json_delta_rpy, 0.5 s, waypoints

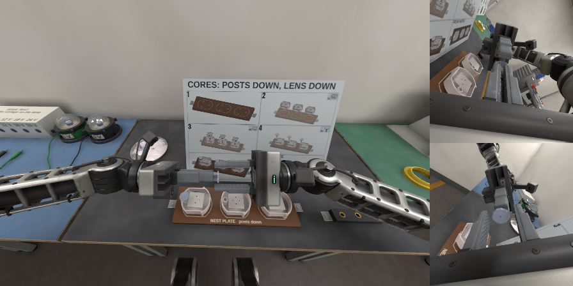R 284 -11 946, 0 100 0, 71 0 71, 38. L 285 15 947, 0 -100 0, -71 0 71, 5. Base. Head 0 46. Camera 121 0 1217, 70 0 -72, 0 -100 0

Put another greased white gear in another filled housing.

{"right": {"position": {"x": 0.0, "y": -0.5, "z": -0.2}, "rotation": {"roll": -0.1, "pitch": 0.1, "yaw": 0.0}, "grip": 0.00}, "left": {"position": {"x": 0.0, "y": 0.0, "z": 0.1}, "grip": 0.00}}
